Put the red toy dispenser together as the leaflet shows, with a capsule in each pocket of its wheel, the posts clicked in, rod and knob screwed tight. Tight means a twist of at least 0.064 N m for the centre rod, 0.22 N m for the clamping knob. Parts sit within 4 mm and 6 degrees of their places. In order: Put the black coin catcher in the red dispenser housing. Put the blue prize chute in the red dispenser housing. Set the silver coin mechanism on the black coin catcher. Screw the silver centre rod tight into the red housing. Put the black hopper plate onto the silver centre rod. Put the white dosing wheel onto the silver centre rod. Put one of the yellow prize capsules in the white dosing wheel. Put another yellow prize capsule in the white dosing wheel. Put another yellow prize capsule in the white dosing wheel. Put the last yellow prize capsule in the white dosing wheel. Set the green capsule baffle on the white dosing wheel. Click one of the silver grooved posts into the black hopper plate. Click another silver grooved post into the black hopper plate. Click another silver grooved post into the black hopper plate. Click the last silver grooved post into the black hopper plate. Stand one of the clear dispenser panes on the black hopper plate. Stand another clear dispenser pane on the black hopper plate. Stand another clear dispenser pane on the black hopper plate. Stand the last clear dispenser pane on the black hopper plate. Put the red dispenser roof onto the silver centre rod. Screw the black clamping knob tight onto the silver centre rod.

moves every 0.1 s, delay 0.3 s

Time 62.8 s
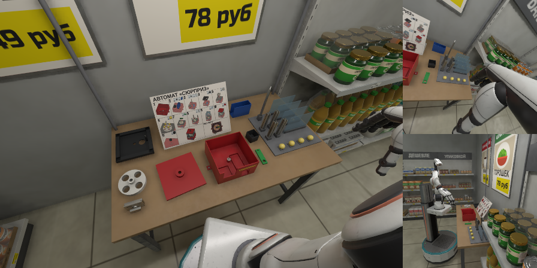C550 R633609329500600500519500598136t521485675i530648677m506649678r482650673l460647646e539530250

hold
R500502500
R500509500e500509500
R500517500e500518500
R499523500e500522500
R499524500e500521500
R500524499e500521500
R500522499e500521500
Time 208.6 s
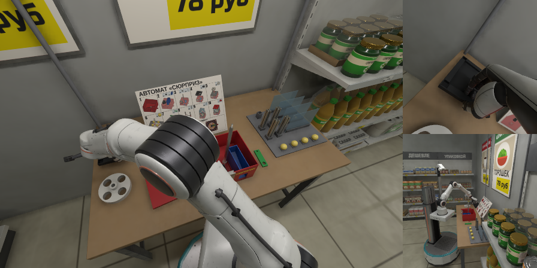C550 R401673361500600501468499595016t522548677i534585679m509585678r486557586l470557577e492555285

R499499488
R498498482r499502498l500501498
R498498479
R498499481
R499499486m499492496r500502498l500501500
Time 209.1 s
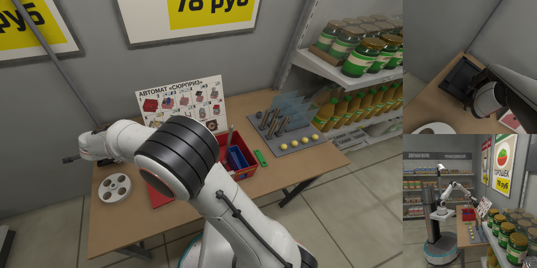C550 R400673358500600501468499595016t522548677i534585679m509585678r486558581l469558573e492554283

R500499492
R500499497500500500500
hold
hold
Rt501514496i499491498m500494498
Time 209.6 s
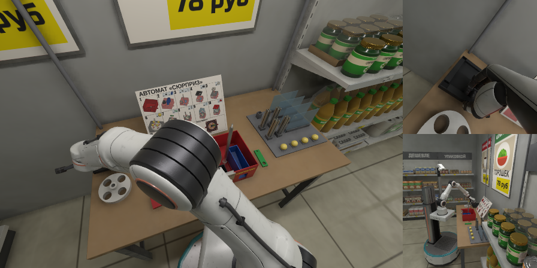C550 R399673350500600501468499595016t522548677i534585679m509585678r486561579l469560572e492552280

R501499500500501500500t500505499i500497499m500498499
Rt500499500i500501500m500501500
Rt500499500m500501500
Rt500499500i499502500m500502500
Rt500498500i500502500m500502500
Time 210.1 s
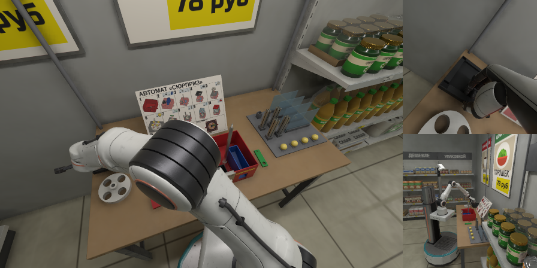C550 R399673350500600501469499595019t521546677i534586679m509586678r486561579l469560572e492552280

Rt500495500i500506500m500505500r500499502l500499502
R501497499t500490500i500509500m500509500l500500504
R501493499t500493500m500507500r500497508l501498505
R501485500i500503499r500498505l502497508
R501477501499502501500r500496506l501497506
R503473504498508501500r500498505l500500502
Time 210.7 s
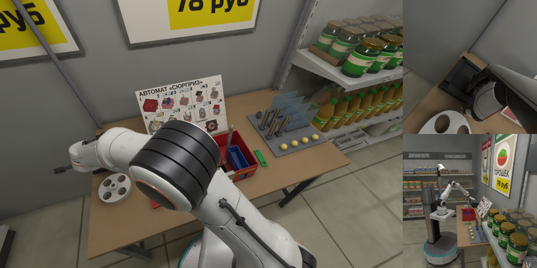C550 R399672350500600501469499595037t521537677i534596679m509596678r486559583l468559576e493552280

R506475509497517501500l500500503
R509480513496525502500t500496500i500505500m500504500r500500503
R511484517495530503500t500495500m500505500r500501502
R513487520495533503500r500501502l501499501
R514490521495534504500
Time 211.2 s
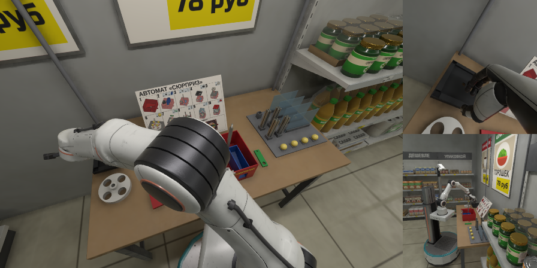C550 R401660354497600497492503600040t521536677i534597678m509597678r486556591l469556584e495550279

R514492521496534505500
R515494522497534505500
R516497522497534505500
R515501520498533505500
R513507518499533505500
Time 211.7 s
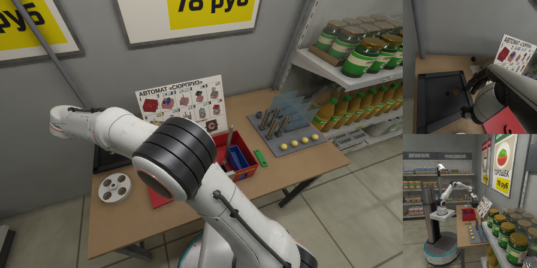C550 R408654365483598495552513584048t521532677i534601678m509601678r486557593l470555585e490557286

R511513514500532506500
R508515509500528505500
R505512504500520503500
R503507501500511502500
R502503500
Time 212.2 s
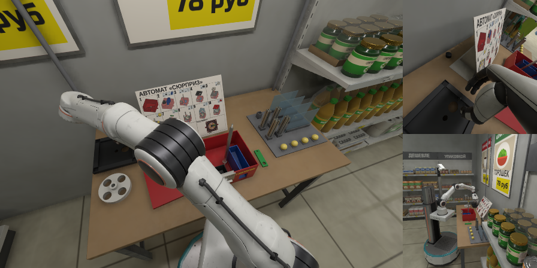C550 R413658374472596506589523540048t521532677i534601678m509601678r486557593l470555585e486566294

hold
hold
hold
R500502501
R500505504
R499510506
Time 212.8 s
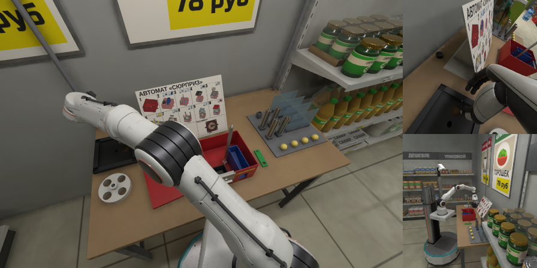C550 R414661375471595509592525531048t521532677i534601678m509601678r486557593l470555585e485568295

R499513506500499500500
R500516503
R500516501501500500500
R500515499
R501514498
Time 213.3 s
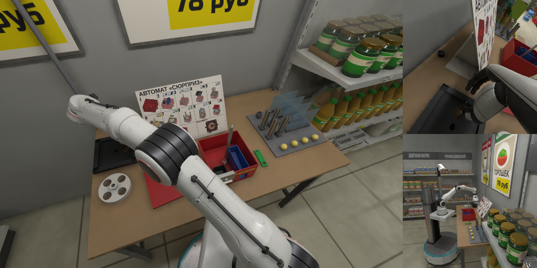C550 R413667378472596508592524532048t521532677i534601678m509601678r486557593l470555585e483573297

R501510499
R501506500
R501502500
hold
hold
